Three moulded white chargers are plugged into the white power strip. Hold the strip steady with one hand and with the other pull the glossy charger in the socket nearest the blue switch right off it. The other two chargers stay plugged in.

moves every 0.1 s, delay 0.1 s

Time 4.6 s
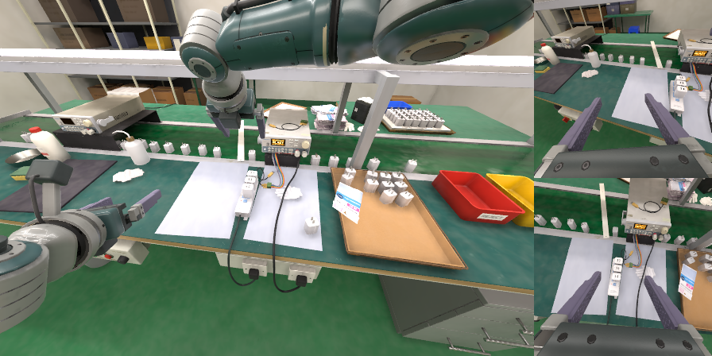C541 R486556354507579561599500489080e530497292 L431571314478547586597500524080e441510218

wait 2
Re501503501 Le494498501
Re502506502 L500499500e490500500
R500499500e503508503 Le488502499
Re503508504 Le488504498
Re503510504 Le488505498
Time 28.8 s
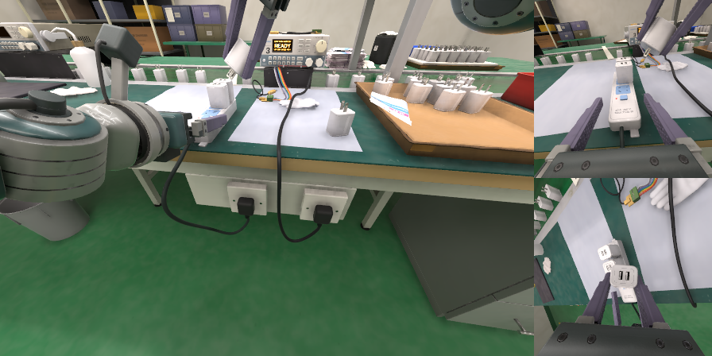C541 R488519346454585526561552440039e554495297 L467535332513528595599500486076e438493228

R514521500469519524500 L458479485495489500500
R510523499467518522500 L452483491496490500500
R507525498466516519500 L450487496497492500500
R505526498466514517500 L449488499497493500500
R503524499473510513500 L449491501497493500500
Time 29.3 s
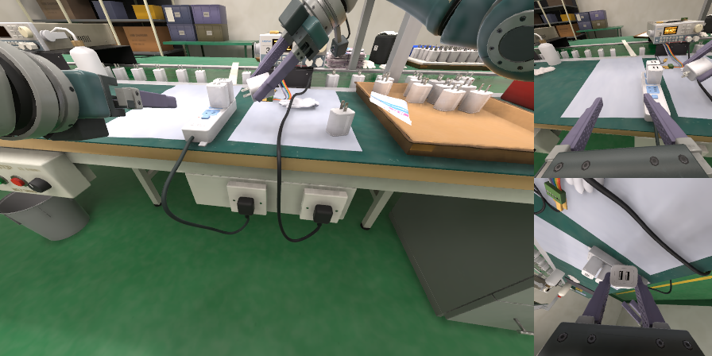C541 R494530346427568501519522404039e556500295 L445526326498535594600499503076e428480223

R502522499481507508500 L450492501498493500500
R501519499490503503500 L460494501498494500500
R501516500 L470496501
R501511501 L484498501499498501500
R500507500
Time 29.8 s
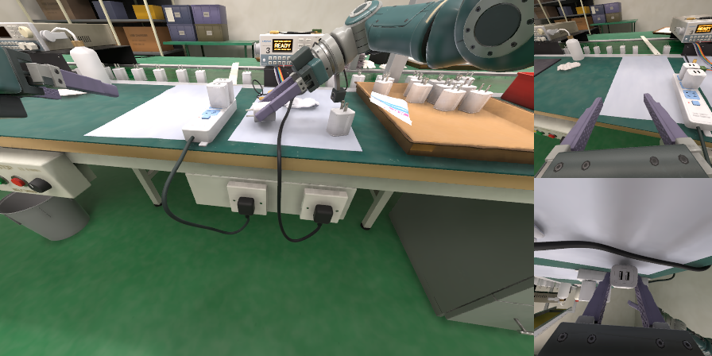C541 R495540346419559492510500400039e552498296 L425523327489538592599500512076e426476222

R500504500
hold
hold
hold
R500500500500500500519
hold
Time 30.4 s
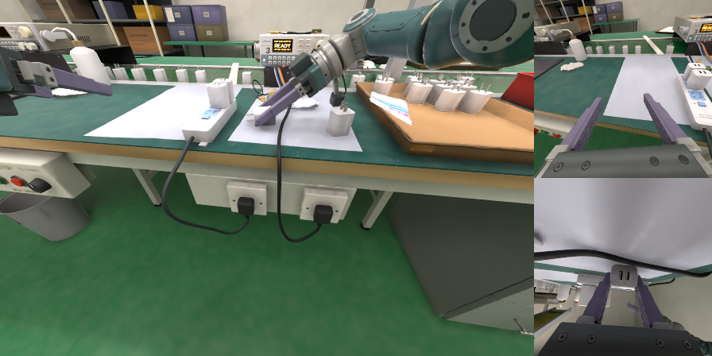C541 R494541346420559492510500401039e551497296 L424523327488538592599500512076e426476222

hold
hold
hold
hold
R501498500
R506490500
